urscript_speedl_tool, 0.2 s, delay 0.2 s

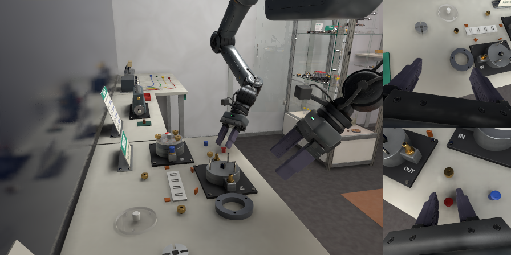R 119 412 1005, -46 75 -47, -71 0 70, 36. L 190 269 555, -66 74 11, 16 0 99, 94. Base. Camera 1299, 0 33 95, 100 1 0

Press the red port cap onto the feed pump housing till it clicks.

speedl(in_tool([-0.004, 0.000, 0.006, 0.00, 0.00, 0.00]), a=5) # right
rq_move(158) # right
speedl(in_tool([0.000, 0.000, 0.000, 0.00, 0.00, 0.00]), a=5) # left
rq_move(0) # left
set_base([0.000, 0.000, 0.00])
